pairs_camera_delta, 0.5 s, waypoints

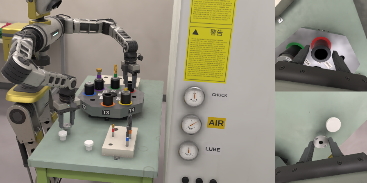R -322 146 1578, -11 90 42, -75 20 -63, 43. L -44 -41 1895, -5 93 36, 60 31 -74, 68. Base. Camera 767, 5 -93 -36

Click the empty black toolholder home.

R: position x=+0 y=+1 z=+0 rotation rx=+0.1 ry=+0.1 rz=-0.1 grip=-10 | L: position x=+0 y=+0 z=+0 grip=-28 | base forward=+0 left=+0 turn_left=+0.0
